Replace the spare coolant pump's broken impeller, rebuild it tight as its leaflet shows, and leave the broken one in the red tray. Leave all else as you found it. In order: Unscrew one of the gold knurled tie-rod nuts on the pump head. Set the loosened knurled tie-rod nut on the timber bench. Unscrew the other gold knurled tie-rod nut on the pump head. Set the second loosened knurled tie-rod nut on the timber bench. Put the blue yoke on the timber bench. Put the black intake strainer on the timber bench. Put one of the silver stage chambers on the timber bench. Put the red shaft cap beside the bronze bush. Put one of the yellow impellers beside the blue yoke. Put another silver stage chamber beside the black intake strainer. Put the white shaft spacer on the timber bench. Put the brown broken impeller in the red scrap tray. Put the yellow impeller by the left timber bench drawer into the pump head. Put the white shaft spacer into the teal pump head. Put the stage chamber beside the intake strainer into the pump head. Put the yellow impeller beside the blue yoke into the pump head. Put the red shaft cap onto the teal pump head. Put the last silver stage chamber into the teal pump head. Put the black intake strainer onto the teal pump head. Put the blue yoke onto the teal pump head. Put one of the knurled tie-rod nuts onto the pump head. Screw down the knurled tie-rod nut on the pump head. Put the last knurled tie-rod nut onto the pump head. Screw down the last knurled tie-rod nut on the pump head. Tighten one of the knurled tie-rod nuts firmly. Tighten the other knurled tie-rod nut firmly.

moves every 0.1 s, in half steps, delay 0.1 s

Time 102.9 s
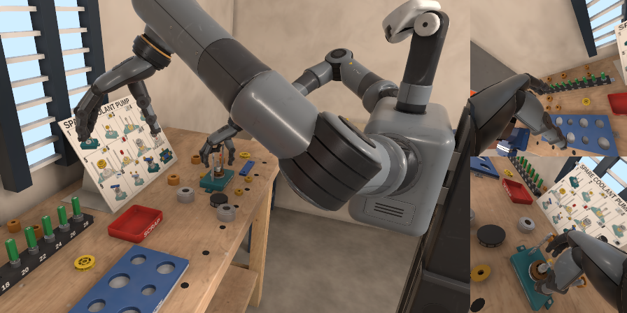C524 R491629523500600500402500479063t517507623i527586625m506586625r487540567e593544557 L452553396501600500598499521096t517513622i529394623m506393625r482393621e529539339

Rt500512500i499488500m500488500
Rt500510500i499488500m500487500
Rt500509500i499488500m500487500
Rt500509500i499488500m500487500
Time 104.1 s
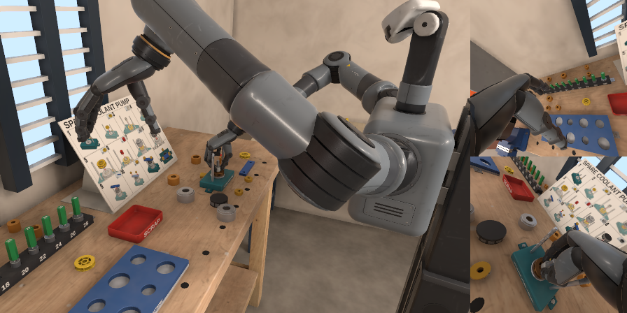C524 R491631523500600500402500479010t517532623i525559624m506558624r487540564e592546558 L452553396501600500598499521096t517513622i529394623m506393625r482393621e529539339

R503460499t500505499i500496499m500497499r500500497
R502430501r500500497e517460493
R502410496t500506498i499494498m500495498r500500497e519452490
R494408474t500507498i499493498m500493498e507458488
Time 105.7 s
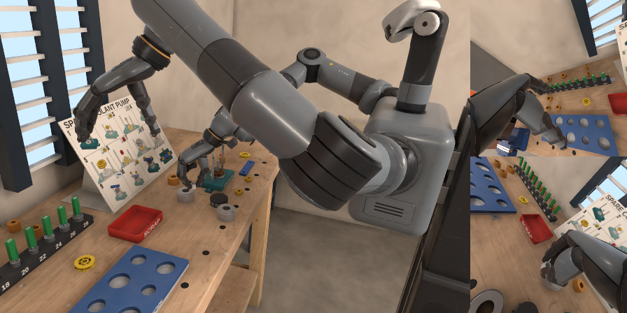C524 R474623476500600501402501480008t517532623i524558624m506556624r486543556e563542536 L452553396501600500598499521096t517513622i529394623m506393625r482393621e529539339

R499582497
R502558501
R502534501t501507498i500496499m500496498
R500516500
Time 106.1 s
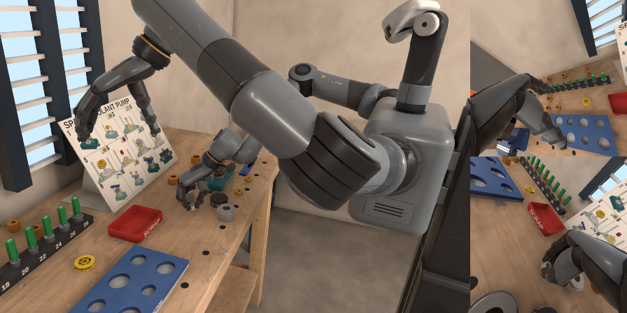C524 R474641474500600500402500480008t517532623i524558624m506556624r486543556e559554535 L452553396501600500598499521096t517513622i529394623m506393625r482393621e529539339

R500506500
hold
hold
Rt500506499i500496499m500497499
R501498503t500502500i500499500m500499500
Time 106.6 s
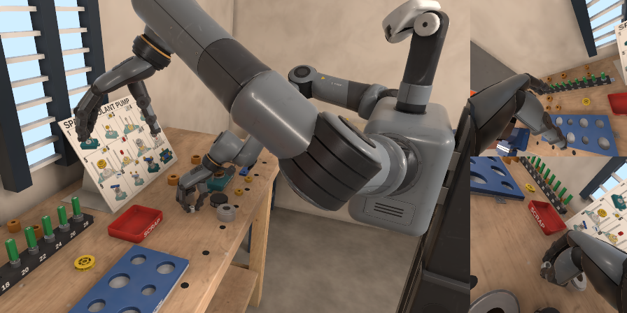C524 R474642473500600500402500479008t517532623i525558624m506556624r486543556e558556535 L452553396501600500598499521096t517513622i529394623m506393625r482393621e529539339

Rt500499500i500501500m500501500
R500498500i500502500m500501500
R500496500t500498500i500502500m500502500
R500490500t500498500i500503500m500503500
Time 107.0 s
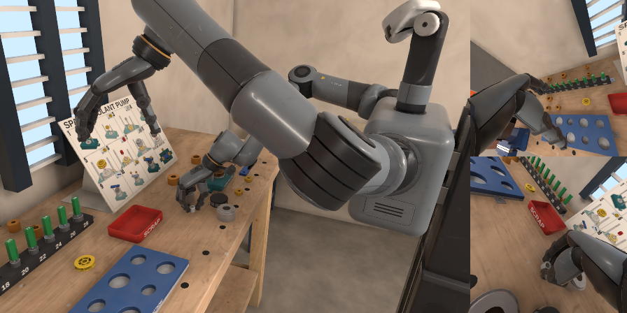C524 R474642474500600500402500480012t517530623i525560625m506558624r486543556e559556535 L452553396501600500598499521096t517513622i529394623m506393625r482393621e529539339

R500470500t500494500i501507500m500508500r500499502
R502444501t500489500i501512500m500514500r500499505e507458499
R505420507t500484500i502516500m500518500r500499505e520438506
R507404517t500482500i502518500m500519500r500499505e530432512
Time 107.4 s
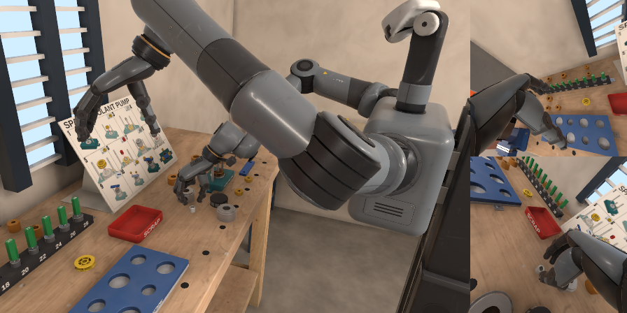C524 R474633474500600500402500480031t517522623i526570625m506569624r487542559e560551536 L452553396501600500598499521096t517513622i529394623m506393625r482393621e529539339

R512400533t500485500i501515500m500516500r500499505e541434517
R517408548t500492500r500499505e550440525
R525428568e559454534
R529448586e567466540
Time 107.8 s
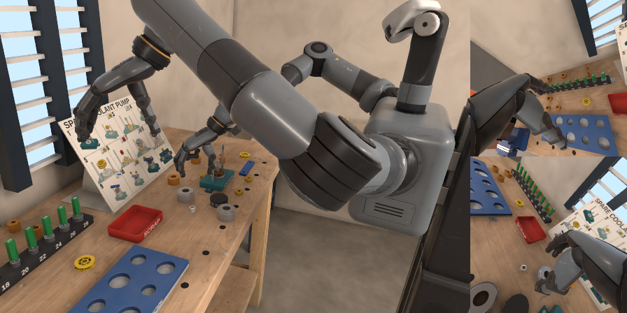C524 R477613482499600500402499480065t517505623i527587625m506587624r487541566e568538539 L452553396501600500598499521096t517513622i529394623m506393625r482393621e529539339

R534470598i500501500
R534486602
R534498602
R535502600e564500532
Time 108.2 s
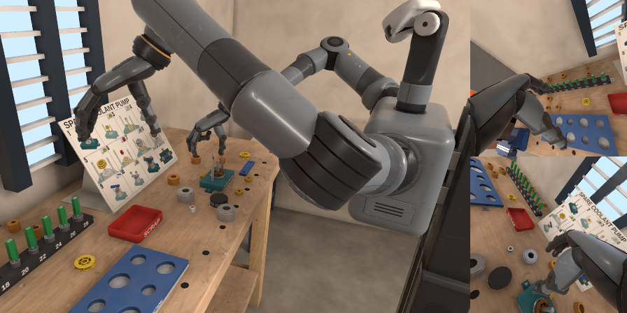C524 R484607503499600500402499480066t517505623i527588625m506588624r487540566e583534549 L452553396501600500598499521096t517513622i529394623m506393625r482393621e529539339

R533518595
R528538583
R516570551
R506592519
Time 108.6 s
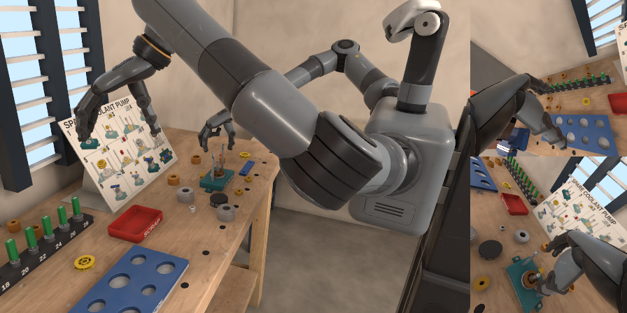C524 R490611521500600500402500480066t517505623i527588625m506588624r487541566e595536555 L452553396501600500598499521096t517513622i529394623m506393625r482393621e529539339

R499586502e478534504
R499562497
R501532498
hold
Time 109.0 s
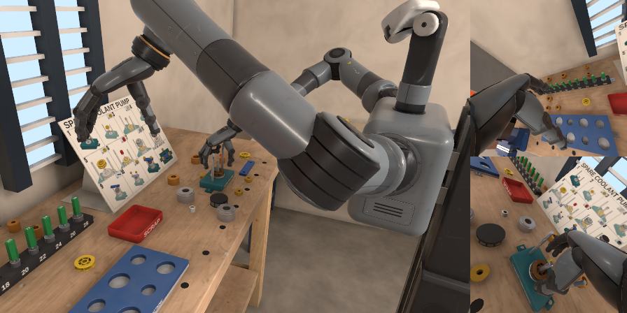C524 R491629523500600500402500479066t517505623i527588625m506588624r487540566e592543557 L451553396501600500598499521096t517513622i529394623m506393625r482393621e529539339

hold
hold
hold
Re509518509
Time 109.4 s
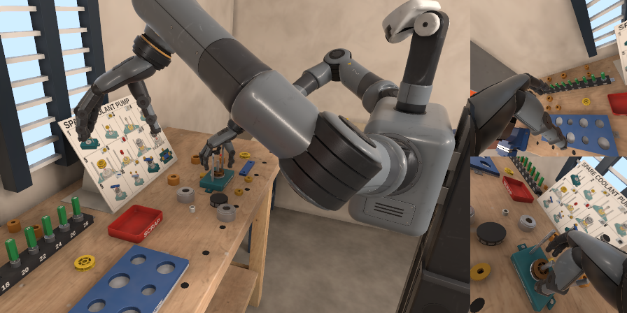C524 R491629523500600500402500479066t517505623i527588625m506588624r487540566e592544557 L452553396501600500598499521096t517513622i529394623m506393625r482393621e529539339

Re512540516
Re514550516
Re517550516
Re514550512
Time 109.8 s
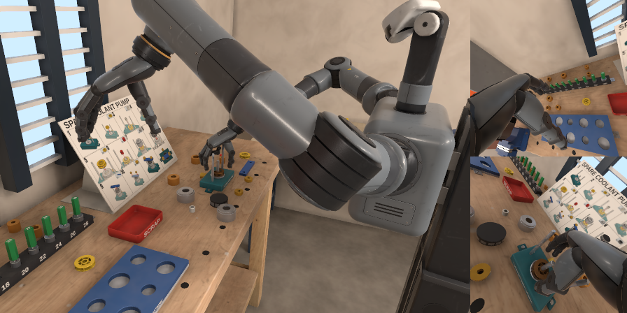C524 R491629523500600500402500480066t517505623i527588625m506588624r487540566e594551560 L452553396501600500598499521096t517513622i529394623m506393625r482393621e529539339

R498500499e510552510
Re513554509
Re510554507
Re510558503 Le500496500
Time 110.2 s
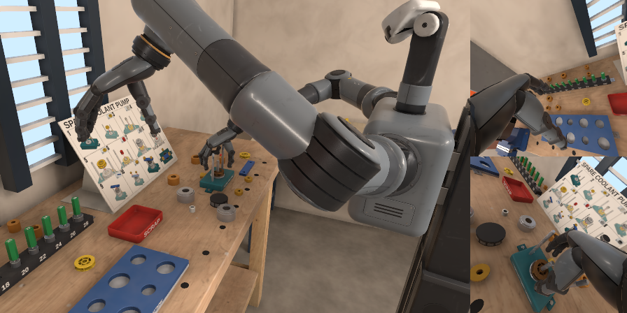C524 R491630523500600500402500480066t517505623i527588625m506588624r487540566e596562562 L452553396501600500598499521096t517513622i529394623m506393625r482393621e529539339

Re511554501
hold
L500500500
hold
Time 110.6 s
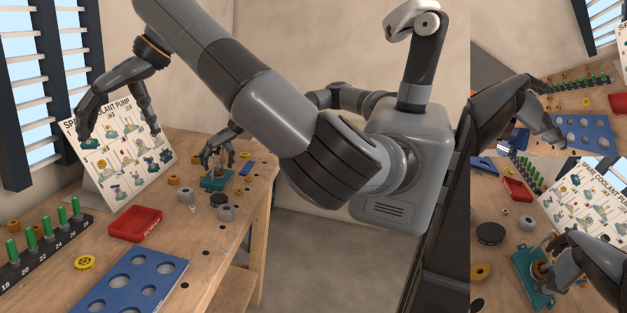C524 R491630523500600500402500480066t517505623i527588625m506588624r487540566e598572562 L452553396501600500598499521096t517513622i529394623m506393625r482393621e529539339

hold
hold
R502520501t500505500i500496500m500496500
R502536501t500511500i499491500m500490500
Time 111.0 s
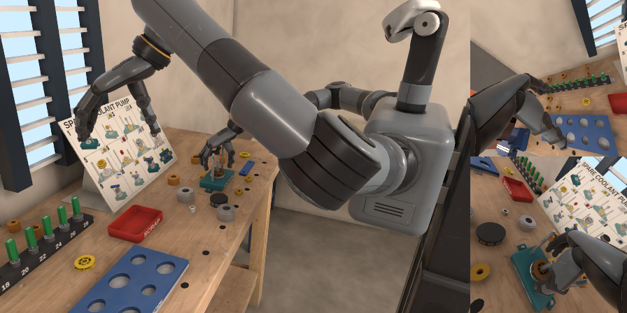C524 R491630523500600500402500480066t517505623i527588625m506588624r487540566e598572562 L452553396501600500598499521096t517513622i529394623m506393625r482393621e529539339

R502530501t500513500i499488500m500488500
Rt500512500i499488500m500488500
Rt500510500i499489500m500489500
Rt500497500i500498500m500499500
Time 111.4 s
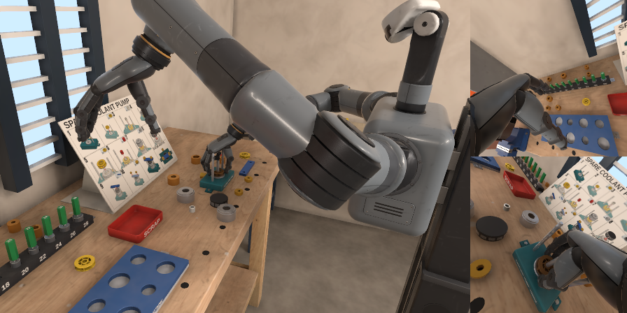C524 R491635523500600500402500480040t517518623i526575625m506575625r487540566e598575562 L452553397501600500598499521096t517513622i529394623m506393625r482393621e529539339

Rt500503499i500499499m500499499
R500498500t501511498i500496498m500497498r500500497
R500480500t501516497i500493498m500494498
R500458500t501514498r500500497
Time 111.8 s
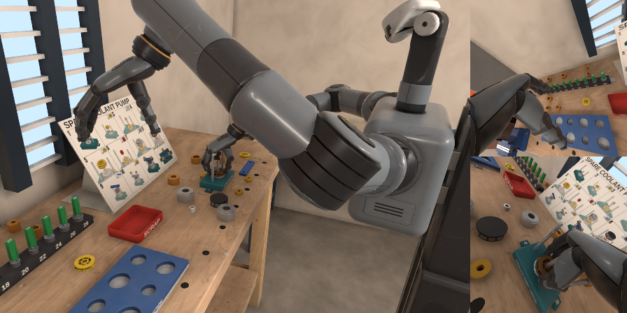C524 R491634523500600500402500480039t517518623i526574624m506574624r487541565e598575562 L452553396501600500598499521096t517513622i529394623m506393625r482393621e529539339

R502430501t501515497i499492499m500492498r500500497
R502408501t501515498r500500497
R500398500500504500500r500500497
R502396501500508500500r500500497
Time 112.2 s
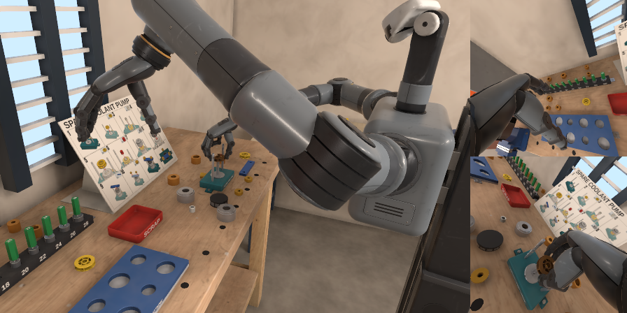C524 R491621523500600500402500480038t517519623i526574624m506574624r487541561e599569563 L452553396501600500598499521096t517513622i529394623m506393625r482393621e529539339

R505394503500512500500
R510396507498516499500t502515497r500501498
R516398513498516499500e510454498
R523400521501516498500e519452499
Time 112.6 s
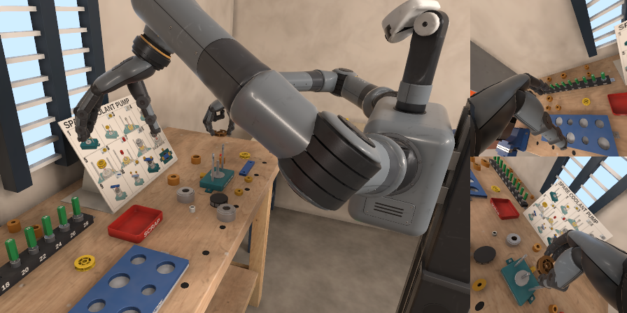C524 R492596524500600499400500490038t517519623i526573624m506574624r487541558e600560563 L452553396501600500598499521096t517513622i529394623m506393625r482393621e529539339

R533406531501516498500r500501499e528456499
R543414539500518500500
R553426549500518500500
R562442558500516500500
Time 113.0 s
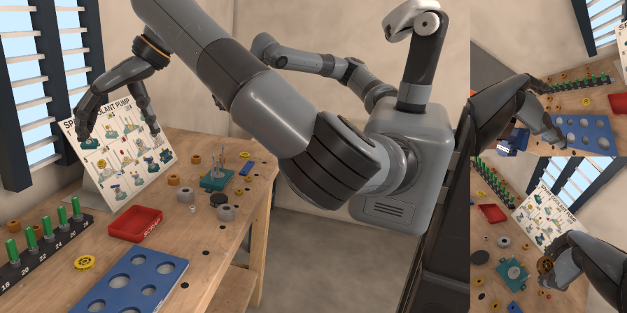C524 R500576532499600500400499503038t517519623i526573624m506574624r487542557e606551563 L452553396501600500598499521096t517513622i529394623m506393625r482393621e529539339

R569460566500516500500
R573476571501518498500
R575490572499518497500
R576496570498516499500
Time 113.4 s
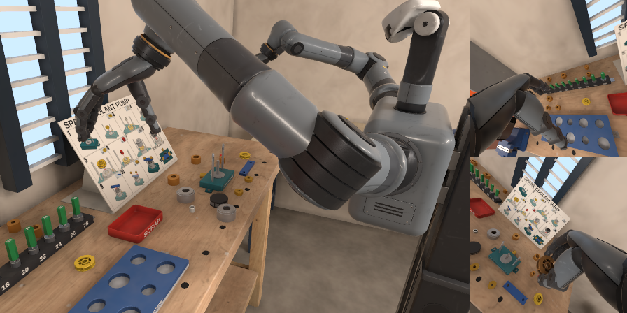C524 R513568544499600500401499514038t517519623i526573624m506574624r486542557e623546562 L452553396501600500598499521096t517513622i529394623m506393625r482393621e529539339

R576498570500516500500
R577500573501516498500
R575506572501518498500
R569514566500516500500
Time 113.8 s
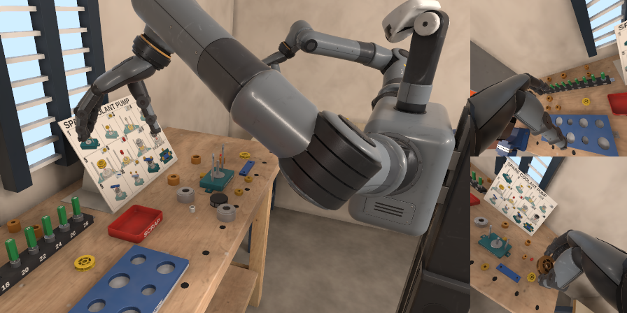C524 R532568562499600500404499528038t517519623i526573624m506574624r486542557e642541556 L452553396501600500598499521096t517513622i529394623m506393625r482393621e529539339

R550526547500514500500
R529534527501510498500
R510526510
hold
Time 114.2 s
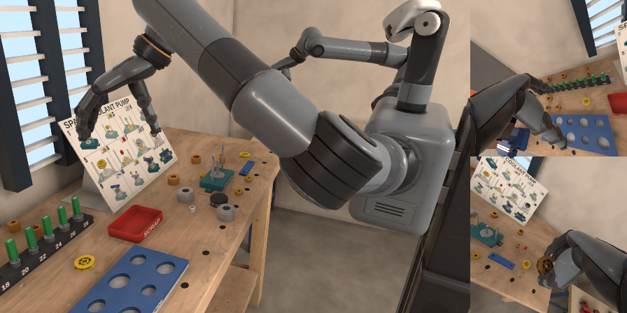C524 R542574570500600500407500537038t517519623i526573624m506574624r486542557e653537548 L452553396501600500598499521096t517513622i529394623m506393625r482393621e529539339

hold
hold
hold
hold
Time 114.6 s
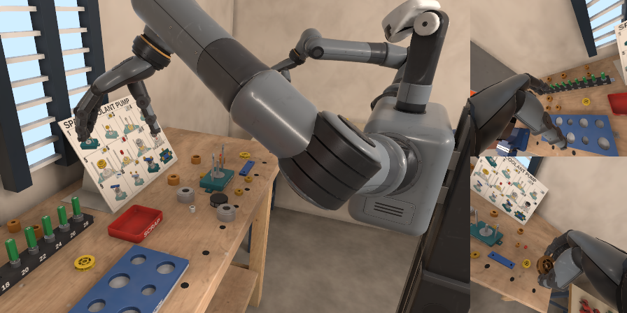C524 R541574571500600500407500537038t517519623i526573624m506574624r486542557e653537548 L452553396501600500598499521096t517513622i529394623m506393625r482393621e529539339

B501500503
B502500512
B504500525
L499500497 B507500539
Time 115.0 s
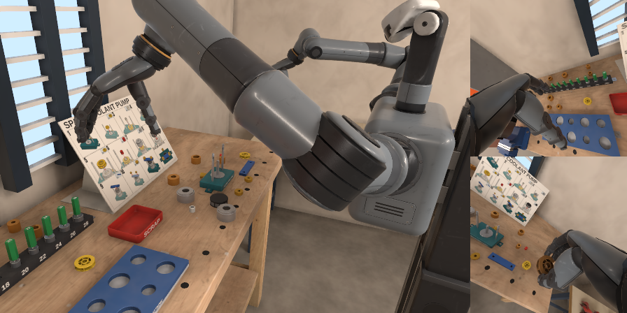C524 R538574569500600500406500535038t517519623i526573624m506574624r486542557e652537549 L452553394501600500597499523096t517513622i529394623m506393625r482393621e529539338

R496500495 L498502495 B509500550
B511501559
R496500498 L497502496 B512501566
B513501570
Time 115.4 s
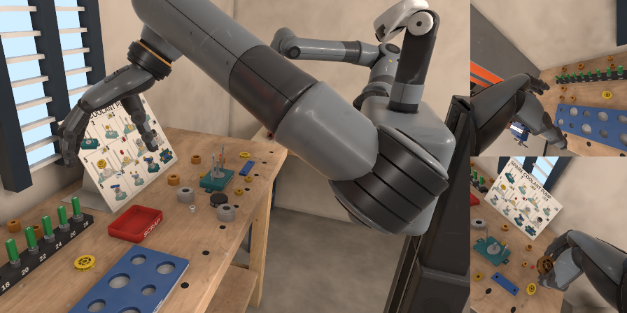C524 R517574559500600500402500522038t517519623i526573624m506574624r486542557e631537555 L456553373501600500593499536096t517513622i529394623m506393625r482393621e541539329

B514501573
R501498498 L503500499 B514501575
B514501575
L501500498 B513501572
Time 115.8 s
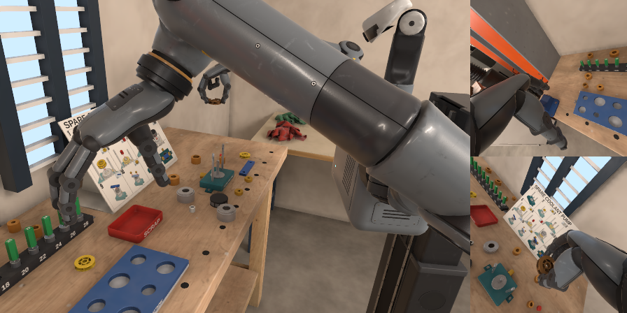C524 R482574534500600500400500497038t517519623i526573624m506574624r486542557e598537558 L469553338501600500582499558096t517513622i529394623m506393625r482393621e560539317

B512501566
L502498501 B511501558
B509501548
R503500504 L500498504 B507500538
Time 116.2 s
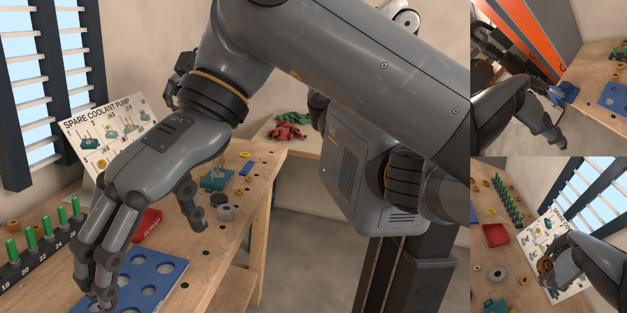C524 R462574511500600500402500479038t517519623i526573624m506574624r486542557e568537554 L484553316501600500570499571096t517513622i529394623m506393625r482393621e580539311

B505500526
R503500504 B502500514
R502500505 L498498504
hold
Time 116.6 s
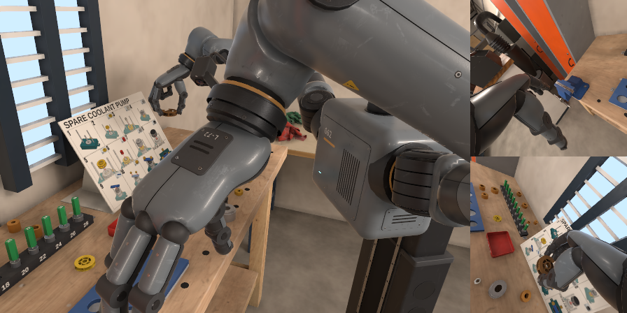C524 R454574499500600500404500471038t517519623i526573624m506574624r486542557e556537551 L491553307501600501564499577096t517513622i529394623m506393625r482393621e588539310

hold
hold
hold
R494480486500496500500
